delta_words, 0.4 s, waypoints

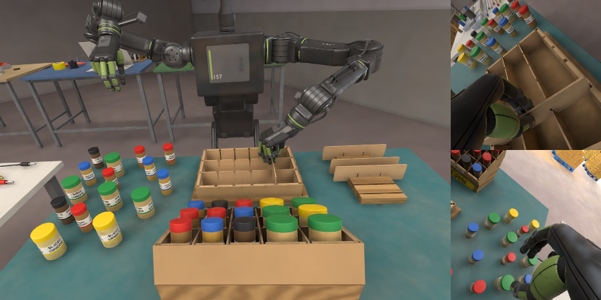R -343 199 766, 0 100 0, -4 0 -100, 44, tips 15 17 124, 23 76 126, 6 77 125, -10 40 66, -22 39 60. L 116 437 658, -1 100 1, 100 1 -3, 0, tips 15 -42 124, 24 -54 126, 6 -54 126, -10 -43 57, -21 -42 51. Base. Camera 1317, -4 51 86, 100 7 0

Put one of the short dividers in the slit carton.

R right 0 tipaway 0t500500500i500499500m500500500r500500499l500500500 L down 27 tipaway 0t503478490i497511495m499511495r499500499l500500499 B500500500
